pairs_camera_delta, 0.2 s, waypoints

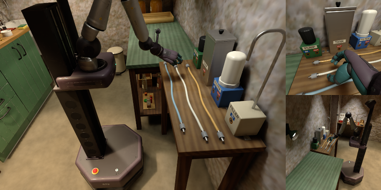R 195 -212 1040, 36 26 90, 88 22 -42, 40, tips 15 19 124, 23 74 126, 6 74 125, -10 40 66, -22 39 60. Base. Camera 1402, -7 -78 -62

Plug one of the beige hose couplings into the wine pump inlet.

position x=+82 y=-1 z=+39 rotation rx=-2.4 ry=-7.8 rz=-15.7 grip=-22 thumb thumb_x=+1 thumb_y=+20 thumb_z=-4 index index_x=-1 index_y=-12 index_z=-1 middle middle_x=+0 middle_y=-12 middle_z=-2 ring ring_x=+0 ring_y=+0 ring_z=-2 little little_x=+1 little_y=+0 little_z=-2 | base forward=+0 left=+0 turn_left=+0.0
